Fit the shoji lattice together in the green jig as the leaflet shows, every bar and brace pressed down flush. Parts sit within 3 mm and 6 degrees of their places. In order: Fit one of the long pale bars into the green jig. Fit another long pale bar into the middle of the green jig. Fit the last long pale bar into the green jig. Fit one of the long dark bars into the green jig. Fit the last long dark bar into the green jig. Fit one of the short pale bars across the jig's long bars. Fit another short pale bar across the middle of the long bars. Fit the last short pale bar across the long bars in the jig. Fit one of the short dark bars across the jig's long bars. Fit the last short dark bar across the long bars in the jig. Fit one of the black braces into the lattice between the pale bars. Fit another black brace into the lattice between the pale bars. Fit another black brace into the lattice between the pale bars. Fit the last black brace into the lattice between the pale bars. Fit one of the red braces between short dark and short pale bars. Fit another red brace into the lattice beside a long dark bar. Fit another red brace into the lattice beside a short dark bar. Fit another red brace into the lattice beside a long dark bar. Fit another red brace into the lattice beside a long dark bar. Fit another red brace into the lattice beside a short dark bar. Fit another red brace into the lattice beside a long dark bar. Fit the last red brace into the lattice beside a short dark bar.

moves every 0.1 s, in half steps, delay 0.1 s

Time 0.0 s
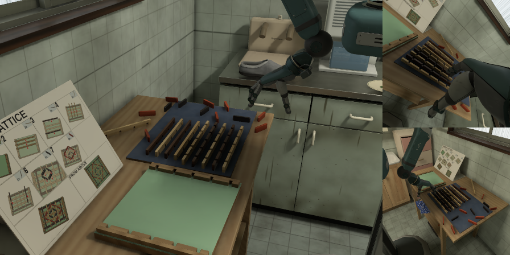C527 R562615528500600499410500544096t515488623i521606624m504606625e552485537

hold
Rm500498500
Ri498500500m500481499
Ri496500500m500456485
Ri495500500m501445462
Rm502459456
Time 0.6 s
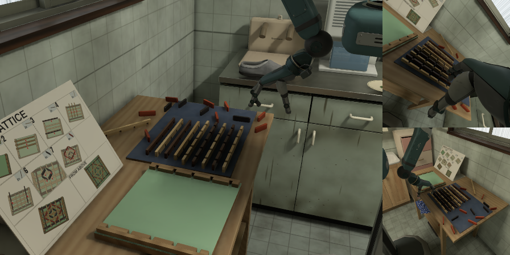C527 R562615528500600499410500544080t515488623i518606624m504562609e552485537

Ri498500500
Rm501496487
Rm501499493
Rt500501500i499499500m500500495
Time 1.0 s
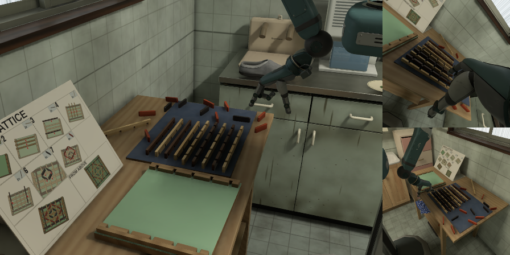C527 R562615528500600499410500544072t515488623i516605624m506544579e552485537

R489494504t500511501i499489501
R470484512t500514501
R459470516t500515501i500486501
R458454518500498500500t500513500i500487500
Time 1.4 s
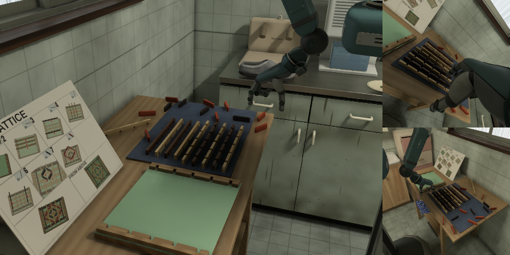C527 R557612530500600499410500544052t515501624i515593625m506544574e554478536

R455442518t500513500i501487500
R447434522t500513500i500489500
R448430520t500512500i500488500
R456430514500498500500t500510500i500488500
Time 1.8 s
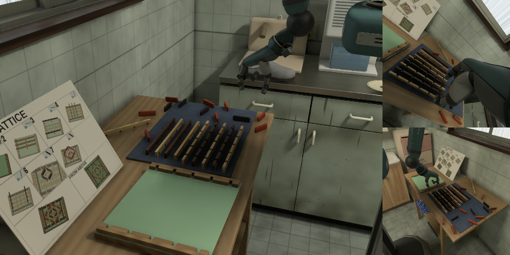C527 R548600534500600499410500544031t515515624i515579625m506544574e561463533

R454438497502492501500t500509500i500488500
R441446474502484504500t500509500i500488500
R439460445502478507500t500510500i500495500
R449478419503472510500t500506500i500494500
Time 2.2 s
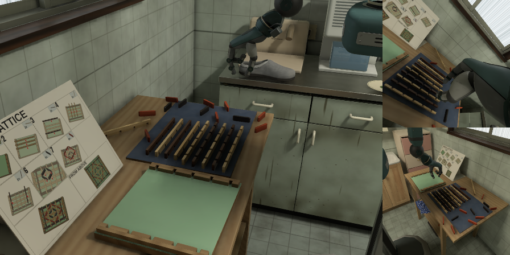C527 R536588532498600501407498536013t515526625i515564626m506544574e570448524

R461492403503470512500t500504500i500497500
R470500395501468511500t500500499
R480500390501468511500t500508498i501492498m500500499
R487500388500468513500t500501500i500498500m501500500
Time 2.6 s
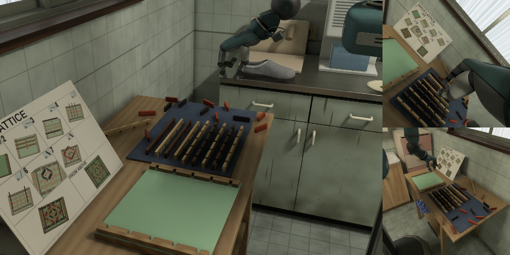C527 R528586509489599502401489511004t515532624i516559625m506544574e566448509

R495502387499468512500t500505499i501495498m500500499
R502502387497470510500t500498501i500504501m500500501
R507502388497470510500
R508502387497468510500i499504501
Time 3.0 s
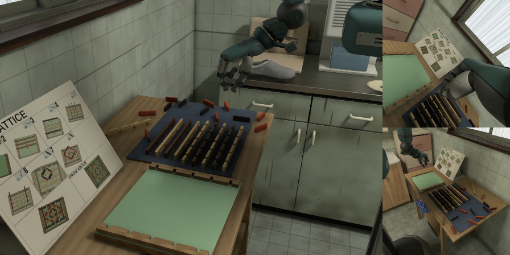C527 R527586489482598498402482491001t515534624i516558625m506544574e564450498

R509502388497468510500
R511502389497470510500
R512502387494470511500
R514500389494472511500
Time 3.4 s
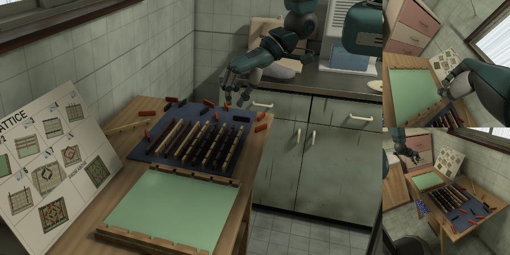C527 R528586463475596491409474467004t515533624i516560625m506544575e564454480

R515500390495472509500
R518502387494472508500
R528502390494472508500
R545502398494472508500
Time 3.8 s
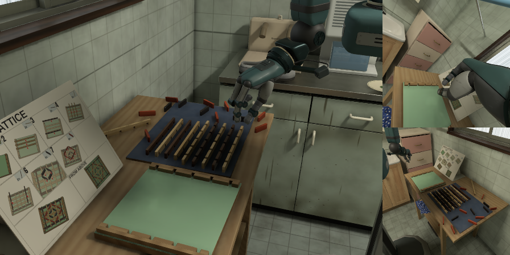C527 R531586440472594483420467450004t515533624i516560625m506544575e568457466

R557502405494472508500
R565500408491472508500
R570502415492474507500
R575502424492474507500
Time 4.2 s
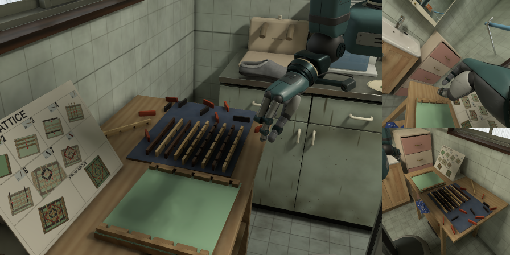C527 R544586420471592473433460437004t515533624i516560625m506544575e574460454

R564502441493478505500
R545502462495486503500
R526500480497492500500
R512500491
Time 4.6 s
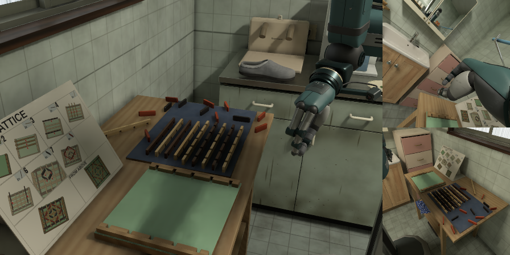C527 R553586411471590467442456432004t515533624i516560625m506544575e579463448

hold
hold
hold
B500500498
B500500492
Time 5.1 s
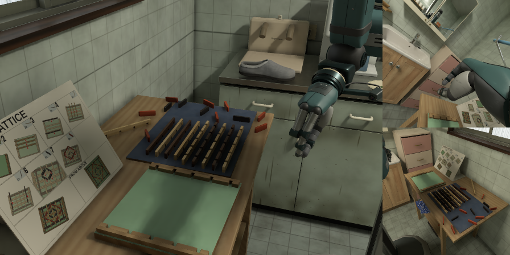C527 R554586411472590467442457431004t515533624i516560625m506544575e579463447

B500500482
B499500473
B499500465
B499500458
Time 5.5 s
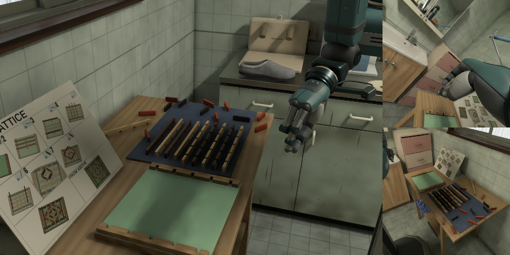C527 R549586416470590469438457435004t515533624i516560625m506544575e577463450

B499500450
R499500502 B499500443
B498500437
B498500433
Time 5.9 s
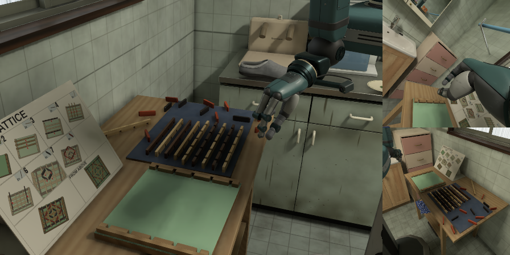C527 R537586433465590475427457447004t515533624i516560625m506544575e570463462

B498500428
R500498503 B498500423
B498500420
B499500419
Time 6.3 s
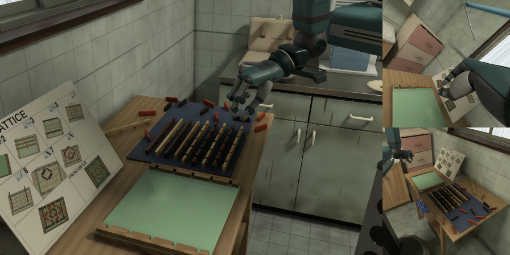C527 R527586454460590482418457463004t515533624i516560625m506544575e566463474

R500500500 B498500418
B498500417
B498500417
B498500419
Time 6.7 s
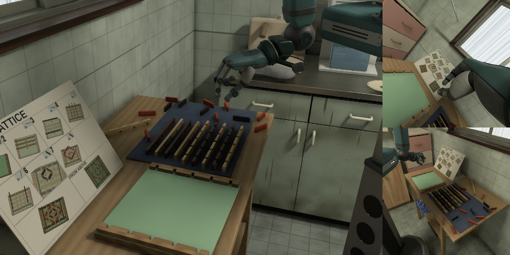C527 R521586486457590494411457486004t515533624i516560625m506544575e564463497

B498500422
B498500425
B498500430
B499500435
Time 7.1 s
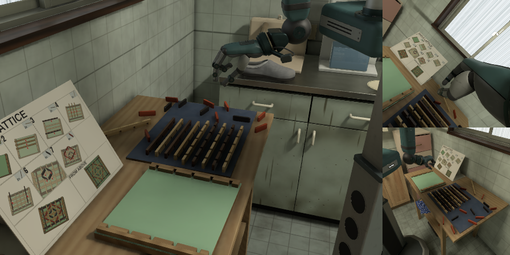C527 R522586510457590502410457505004t515533624i516560625m506544575e566463509

B499500441
B499500448
B499500455
R501500498 B499500462
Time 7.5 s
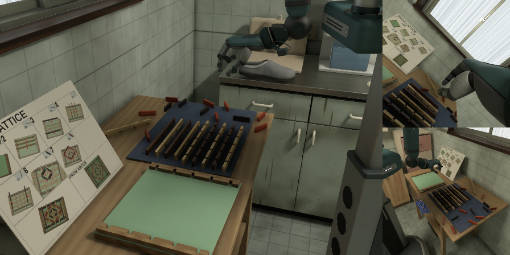C527 R527586529458590510412457520004t515533624i516560625m506544575e570463522

B499500471
B499500479
R498500499 B499500488
hold
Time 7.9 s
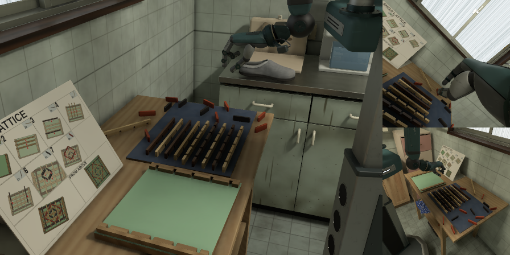C527 R530586538459590513414457527004t515533624i516560625m506544575e574463528

hold
hold
B500500500
R500504500
R500512500e500512500
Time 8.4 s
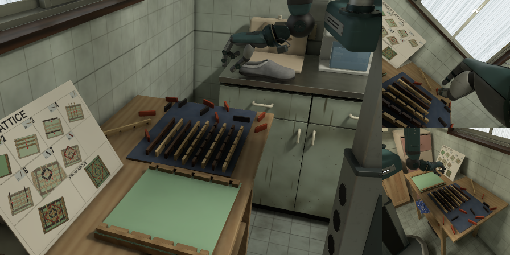C527 R530586538459590513414457527004t515533624i516560625m506544575e574463528

R500522500e501522498
R500532500e503532500
R500542500e500542500
R501550498e496550502
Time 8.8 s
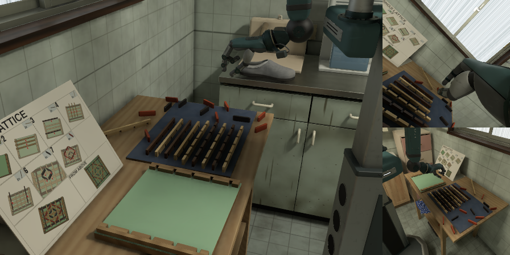C527 R530592538459590513414457527004t515533624i516560625m506544575e573470528

R501552498e493552502
R500546500e496546502
R502540501e500542500
R502540501e500540500
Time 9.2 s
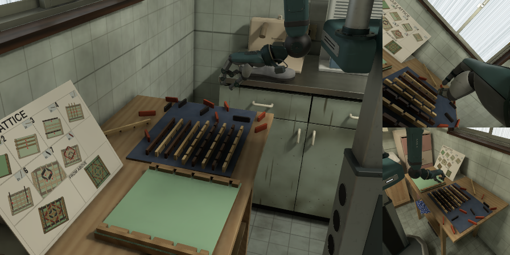C527 R530602538459590513414457527004t515533624i516560625m506544575e573478529

R500538500e500540500
R500536500e501536498
R500538500e500540500
R500540500e500540500
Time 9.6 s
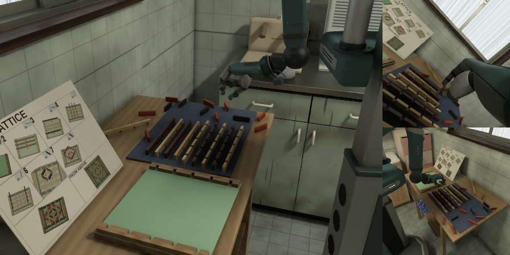C527 R530611538459590513414457527004t515533624i516560625m506544575e573489529

R500540500e500540500
R500538500e501538498
R503538500e500538500
R503536500e500538500
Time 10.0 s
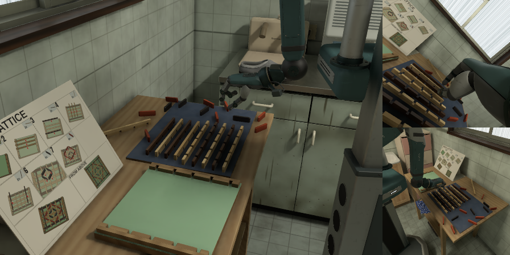C527 R530620538459590513414457527004t515533624i516560625m506544575e573498529

R500536500e500538500
R500538500e501538498
R500540500e501540498
R500540500e500540500
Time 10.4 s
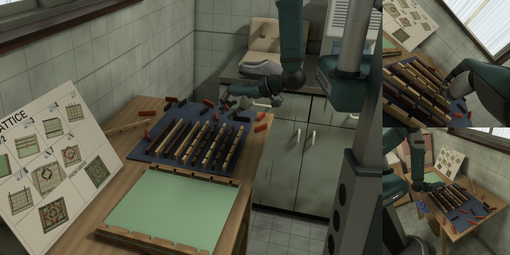C527 R530628538459590513414457527004t515533624i516560625m506544575e573506529

R500538500e500538500
R500534500e503536500
R500528500e507528498
R500518500e507518498
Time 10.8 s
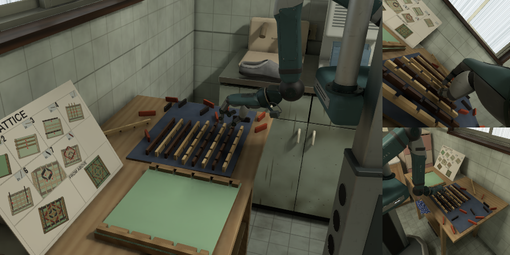C527 R530635538459590513414457527004t515533624i516560625m506544575e573512529

hold
hold
hold
hold
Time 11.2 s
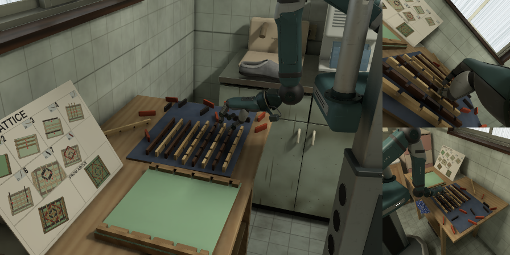C527 R530637538459590513414457527004t515533624i516560625m506544575e574514528

hold
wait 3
R508500499498500493500
R515500497496500486500
R522498497495500481500
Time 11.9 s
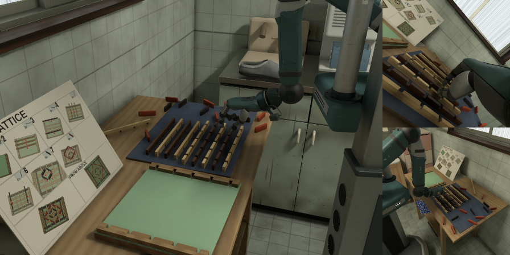C527 R531638538462592512413460528004t515533624i516560625m506544575e574513528

R528498497491502475500
R531498496491502473500
R529498495493500474500
R521498496493500479500
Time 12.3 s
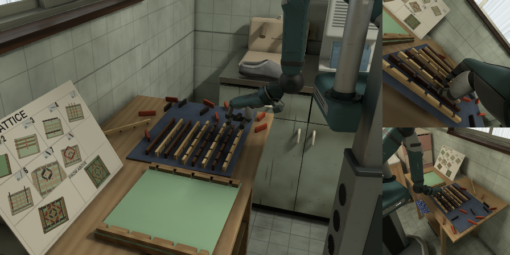C527 R539638537481598507407480530004t515533624i516560625m506544575e582504526

R514500498496500486500
R507500501498500493500
hold
hold
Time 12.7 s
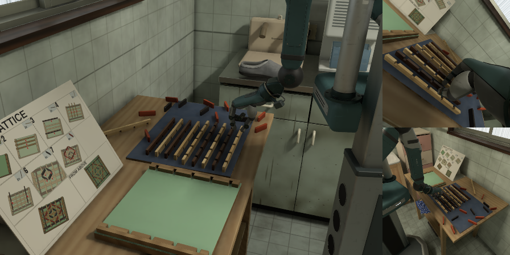C527 R541638536487599505406486531004t515533624i516560625m506544575e584502526

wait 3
R498520499
R497540498
R494552498
R497552498
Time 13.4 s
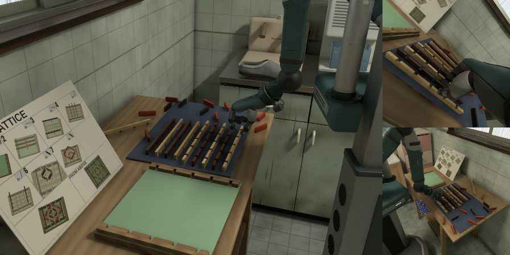C527 R541642536487599504406486531004t515533624i516560625m506544575e580506527

R500538500
R500522500
R500510500
hold
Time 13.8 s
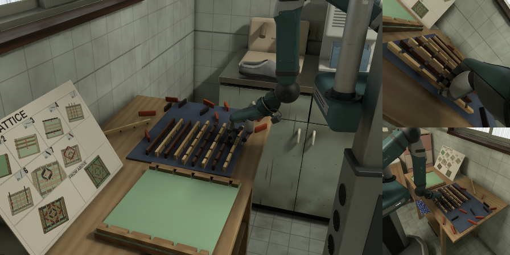C527 R540651536487599504406486531004t515533624i516560625m506544575e574514529

hold
Rt500506500i501496500
hold
Ri501495500
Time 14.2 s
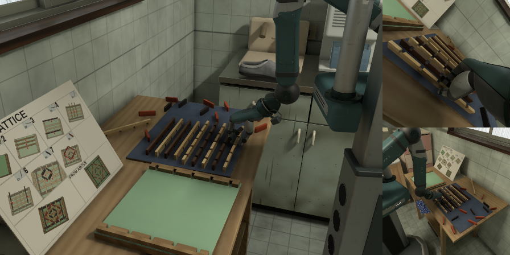C527 R540651536487599504406486531003t515534624i516559625m506544575e574514529

Rt500501500i500499500
Rt500504498i500495498m500500499
Rt501508497i501492497m500500497
Rt501510497i502491497
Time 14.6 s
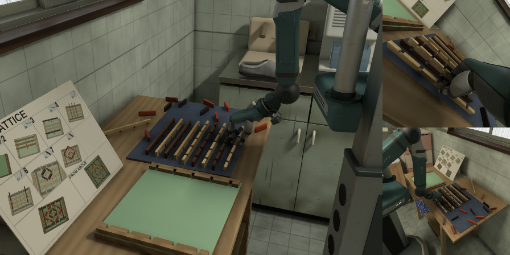C527 R540650536487599504406486531000t515537624i516557625m506544574e574514529

R500490500m500500497
R500478500i501491497m500500497
R501460498m500500497
R500446497m500500497
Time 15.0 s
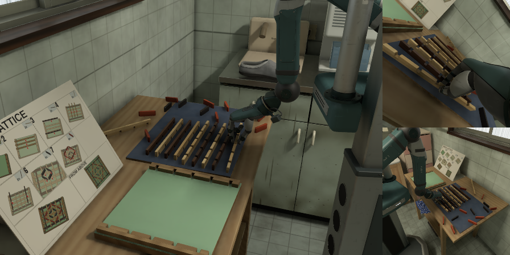C527 R540647536487599504406486531000t515538624i516557625m506544570e577509528

R484432488500496500500
R467430474500490497500m500500497
R445452457498486496500
R426480442498482496500
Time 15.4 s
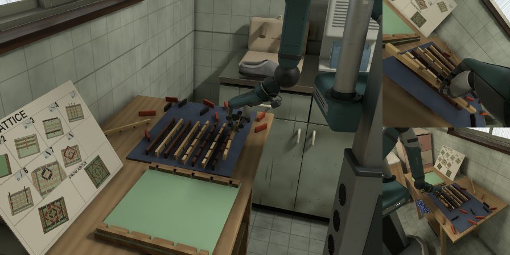C527 R535634532488599504404487526000t515538624i516556625m506544567e586498521

R420496437499480494500m500500497
R425500441498482496500
R445500454498488499500
R465498467498492499500m500501498
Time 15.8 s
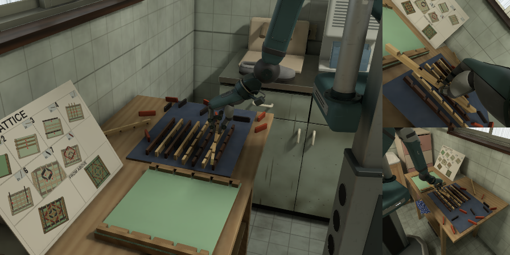C527 R519633520491600501401491514000t515538624i516556625m506544564e582500515

R482498484
R495500493
hold
hold
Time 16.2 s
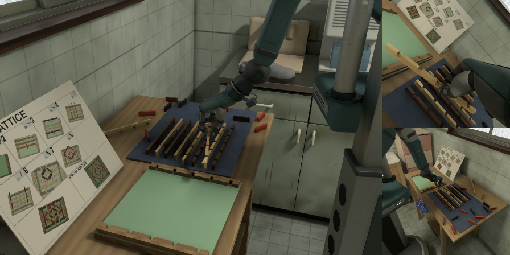C527 R516633517491600501401491511000t515538624i516556625m506545563e582501513

Rm499498499
hold
hold
Rm500498500
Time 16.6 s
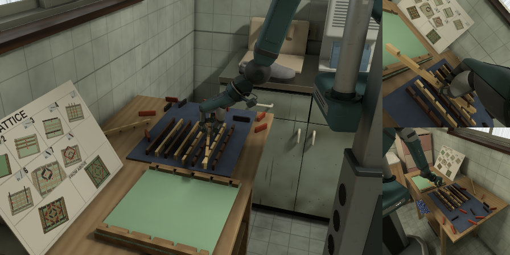C527 R516633517491600501401491511000t515538624i516556625m506543562e582501513

hold
Rm500499501
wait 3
B498500499
B491500496
B481500492
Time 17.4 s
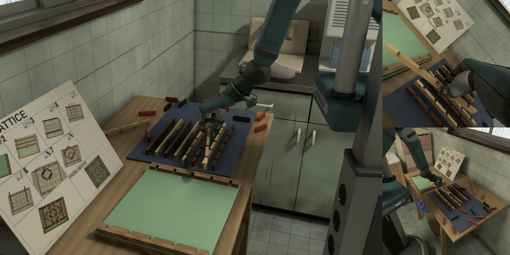C527 R516633516491600501401491512000t515538624i516556625m506542563e582501512

B470500487
B460501483
B453501479
R502500501 B446501477
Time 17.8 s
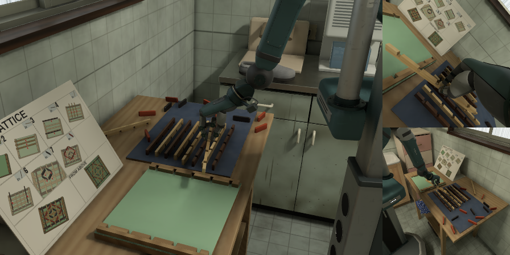C527 R516633508491600501402491516000t515538624i516556625m506542563e581501503

B440501475
B435502473
B432502471
B432502472
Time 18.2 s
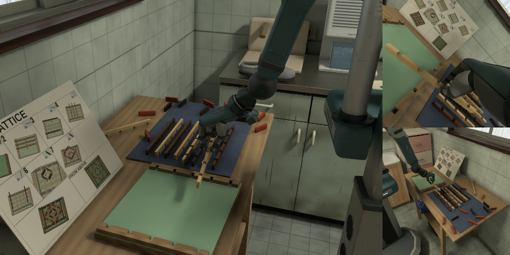C527 R514633489491600502403491525000t515538624i516556625m506542563e579501477

B433502472
B435502473
B438502475
B444501477
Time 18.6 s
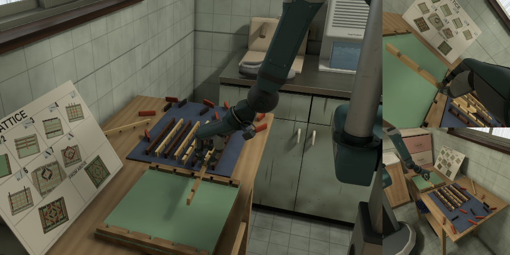C527 R511633472492600503406491533000t515538624i516556625m506542563e575501454

B450501480
B458501482
R500498500 B467501486
B477500491
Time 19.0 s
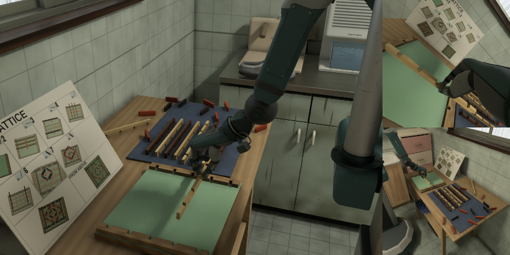C527 R508632460492600503408491538000t515538624i516556625m506542563e571501439

B487500496
hold
hold
hold
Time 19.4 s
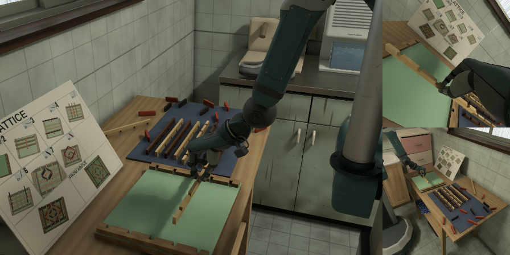C527 R508632458492600503408491538000t515538624i516556625m506542563e570501436

hold
hold
hold
hold
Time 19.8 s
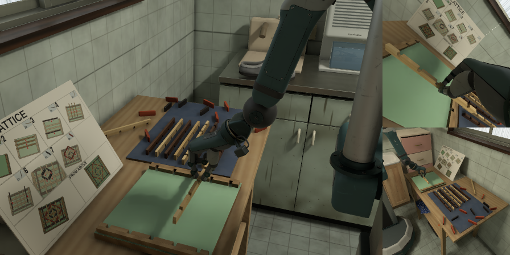C527 R508632458492600503408491538000t515538624i516556625m506542563e570501436

hold
hold
R495506483497498495500
R491516470493496489500
R493536474495496491500
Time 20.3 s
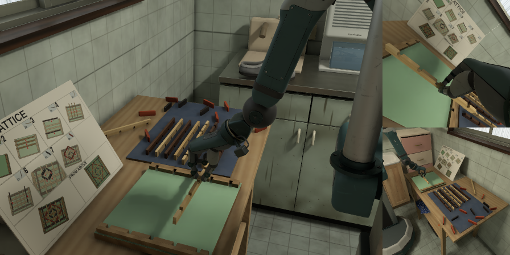C527 R507633456494600501408494538000t515538624i516556625m506542563e569501435

R496550486
R498542496
R500524497
hold
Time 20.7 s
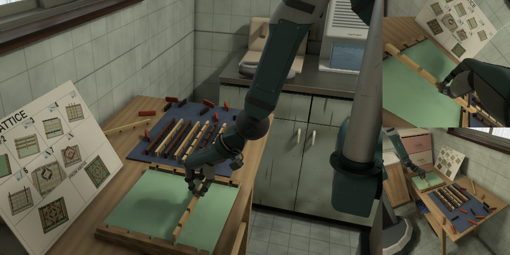C527 R506642453497600500407498537000t515538624i516556625m506542563e564507436

hold
R500500500
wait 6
R500502500
R500504500
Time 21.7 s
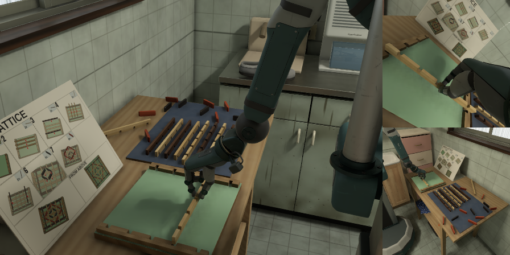C527 R506643453497600500407497536000t515538624i516556625m506542563e563508436

R500506500498500499500
R501508498
R501510498
hold
